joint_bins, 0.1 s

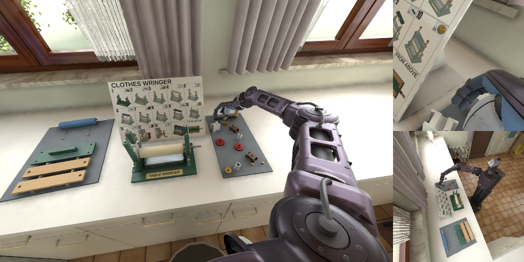R joints 71 66 -85 59 127 -47 -22, 555 -400 84, -3 42 -90, 100 7 0, 36, tips 12 15 104, 20 64 105, 6 64 105, -8 34 56, -18 33 50. Torso joints 775. Base. Head -28 46. Camera 122 -42 563, 61 -32 -72, -47 -88 0

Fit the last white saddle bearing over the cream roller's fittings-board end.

128 128 128 128 128 128 128 114 128 128 128 128 128 128 128 128 128 128 128 128 128 128 128 128 128 128 128 128 128
